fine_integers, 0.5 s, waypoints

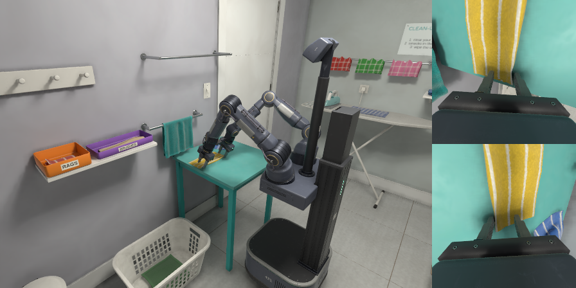R 573 48 28, 39 0 -92, 92 0 39, 44. L 573 248 28, 39 1 -92, -92 0 -39, 44. Base. Camera -467 1231 796, 62 -67 -40, -73 -68 1
57314,4786,2778,19969,20008,4092,4438,57336,24799,2829,-19950,19966,-4026,4406,0,0,0

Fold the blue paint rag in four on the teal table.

57149,4773,6769,20833,20881,2592,4438,57341,24828,6857,-20896,20887,-2636,4406,-5,11,-2
